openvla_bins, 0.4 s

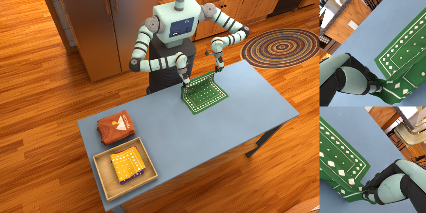R 172 -143 1470, -8 48 87, 46 79 -39, 0, tips 13 34 105, 20 41 105, 5 40 106. L 418 -263 1561, -9 48 87, -56 -75 36, 0, tips 13 -36 105, 16 -44 106, 3 -39 106. Base. Camera 2098, 3 -57 -82

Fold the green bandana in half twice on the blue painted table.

127 128 129 127 129 127 0 128 128 128 128 128 128 128 128 128 128 127 129 126 130 128 1 128 128 128 128 128 128 128 128 128 128 128 128
